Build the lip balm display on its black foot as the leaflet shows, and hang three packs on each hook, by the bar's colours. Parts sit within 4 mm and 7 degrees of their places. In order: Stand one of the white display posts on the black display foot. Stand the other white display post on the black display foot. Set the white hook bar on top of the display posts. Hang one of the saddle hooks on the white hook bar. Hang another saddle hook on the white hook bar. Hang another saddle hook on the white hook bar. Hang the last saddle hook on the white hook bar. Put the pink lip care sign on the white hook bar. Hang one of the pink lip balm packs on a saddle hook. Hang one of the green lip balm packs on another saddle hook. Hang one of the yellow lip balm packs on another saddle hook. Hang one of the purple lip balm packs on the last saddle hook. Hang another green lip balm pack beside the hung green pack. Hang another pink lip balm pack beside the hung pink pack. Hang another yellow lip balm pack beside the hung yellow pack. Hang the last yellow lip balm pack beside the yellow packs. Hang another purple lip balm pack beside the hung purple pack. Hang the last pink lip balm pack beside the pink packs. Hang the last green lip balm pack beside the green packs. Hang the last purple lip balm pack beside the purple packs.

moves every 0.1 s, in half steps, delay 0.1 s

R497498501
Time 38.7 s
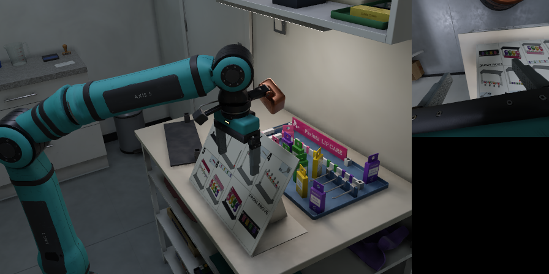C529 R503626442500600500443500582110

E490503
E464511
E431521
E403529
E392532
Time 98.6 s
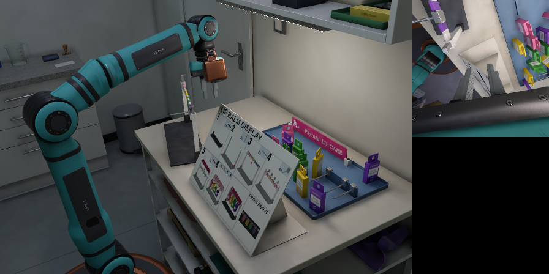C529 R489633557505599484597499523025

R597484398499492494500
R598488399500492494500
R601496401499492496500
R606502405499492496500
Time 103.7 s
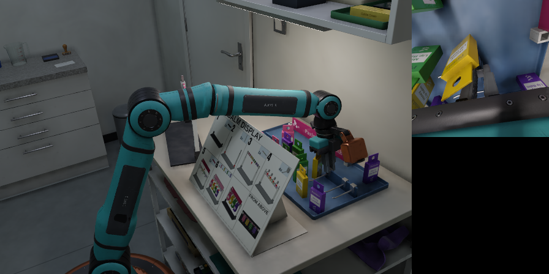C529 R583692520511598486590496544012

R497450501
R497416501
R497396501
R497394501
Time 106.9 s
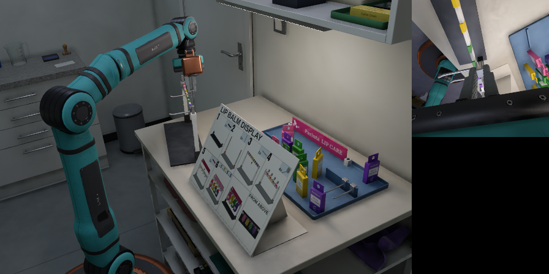C529 R468642594504598482598499518012

hold
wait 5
R499498496
hold
hold
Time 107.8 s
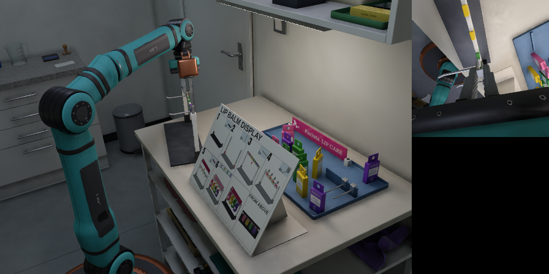C529 R465643596503598483598500517012

R501498496
R501500494
R501502494
R499506496
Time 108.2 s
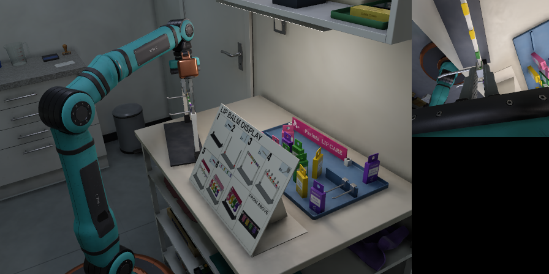C529 R465644596503598483598500517012

R498508498
R498512498
R500512498
R500512498
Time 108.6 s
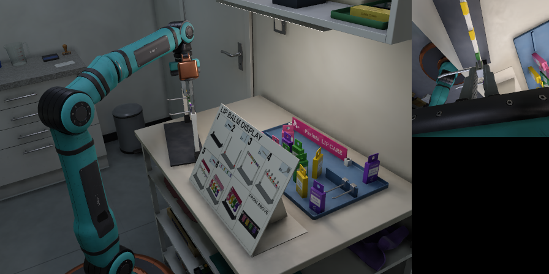C529 R465645596503598483598500517012

R500510498
R498512498
R498512498
R498512498
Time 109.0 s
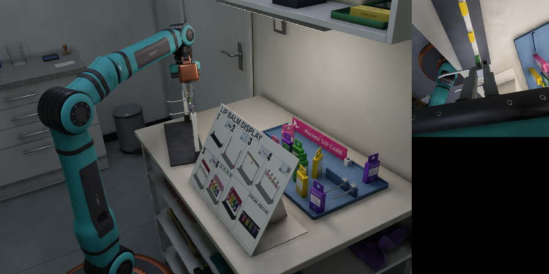C529 R465648596503598483599500517012

R498510498
R498510498
R498510498
R500512498
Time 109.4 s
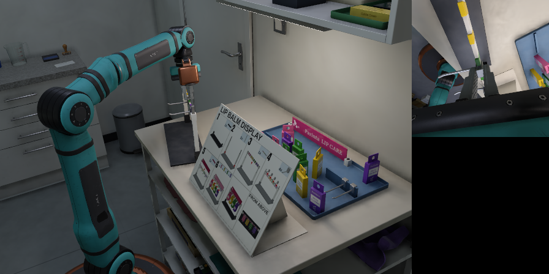C529 R465650596503598483599500517012

R500510498
hold
hold
hold
R498500498500500500513
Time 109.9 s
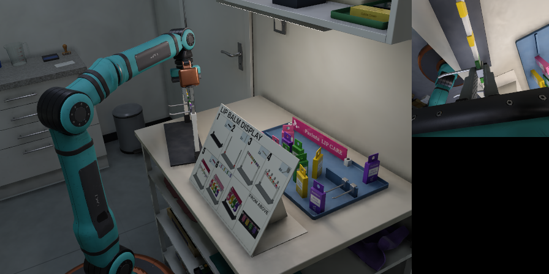C529 R465652596503598483599500517012

hold
hold
hold
hold
hold
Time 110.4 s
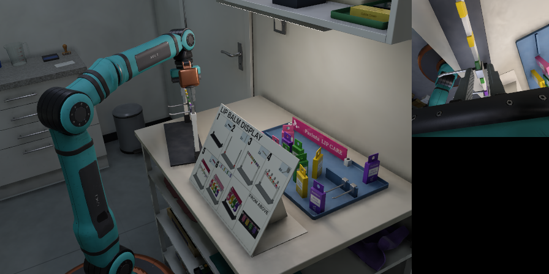C529 R465652596503598483599500517025

R497482504
R501468506
R514462498
R536470482500498498500
R565480455500496498500
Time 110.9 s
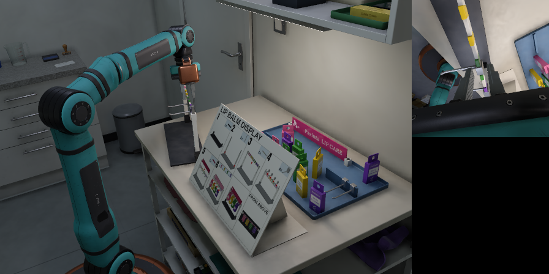C529 R466648597503598483598500517025

R589488433
R605496418503496496500
R612502414503496496500
R613508412501494494500
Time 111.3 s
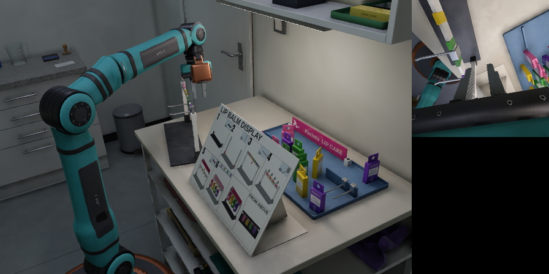C529 R479646588504599484598499519025

R614510411501494494500
R613514411499496494500
R612514410501496494500
R611516410501496494500
